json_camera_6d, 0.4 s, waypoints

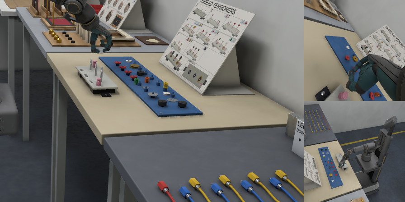R -173 -166 1757, -4 94 34, 80 -18 57, 7, tips 15 24 91, 15 51 92, 6 37 54. Base. Camera 470, 8 -95 -31
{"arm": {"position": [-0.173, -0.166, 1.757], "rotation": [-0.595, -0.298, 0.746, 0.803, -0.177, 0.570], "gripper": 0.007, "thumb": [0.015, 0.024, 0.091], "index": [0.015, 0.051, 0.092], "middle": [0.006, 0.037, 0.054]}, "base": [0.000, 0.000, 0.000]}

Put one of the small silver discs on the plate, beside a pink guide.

{"arm": {"position": [-0.196, -0.150, 1.693], "rotation": [-0.595, -0.296, 0.748, 0.803, -0.170, 0.572], "gripper": 0.000, "thumb": [0.015, 0.028, 0.089], "index": [0.015, 0.047, 0.089], "middle": [0.006, 0.037, 0.054]}, "base": [0.000, 0.000, 0.000]}
